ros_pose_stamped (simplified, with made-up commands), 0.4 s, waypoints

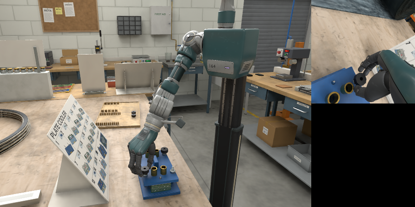R 613 43 88, 0 0 -100, 100 3 0, 31, tips 15 24 124, 24 70 126, 6 69 125, -10 41 62, -22 40 55. Base. Camera 1042 529 545, -67 -67 -32, -71 71 0
pose: {position: {x: 0.6129, y: 0.0426, z: 0.0884}, orientation: {x: 0.696, y: 0.718, z: 0.002, w: 0.001}}
gripper: {position: 0.0309}
thumb: {thumb_x: 0.0148, thumb_y: 0.0239, thumb_z: 0.1245}
index: {index_x: 0.0242, index_y: 0.0702, index_z: 0.1259}
middle: {middle_x: 0.0065, middle_y: 0.0694, middle_z: 0.1253}
ring: {ring_x: -0.0098, ring_y: 0.0414, ring_z: 0.0617}
little: {little_x: -0.0216, little_y: 0.0399, little_z: 0.0554}
base: {forward: 0.0000, left: 0.0000, turn_left: 0.000}

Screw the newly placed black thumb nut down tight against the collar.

pose: {position: {x: 0.6105, y: 0.0417, z: 0.0904}, orientation: {x: 0.490, y: 0.872, z: 0.001, w: 0.000}}
gripper: {position: 0.0305}
thumb: {thumb_x: 0.0151, thumb_y: 0.0243, thumb_z: 0.1246}
index: {index_x: 0.0242, index_y: 0.0703, index_z: 0.1259}
middle: {middle_x: 0.0065, middle_y: 0.0696, middle_z: 0.1254}
ring: {ring_x: -0.0098, ring_y: 0.0418, ring_z: 0.0646}
little: {little_x: -0.0216, little_y: 0.0399, little_z: 0.0574}
base: {forward: 0.0000, left: 0.0001, turn_left: 0.000}
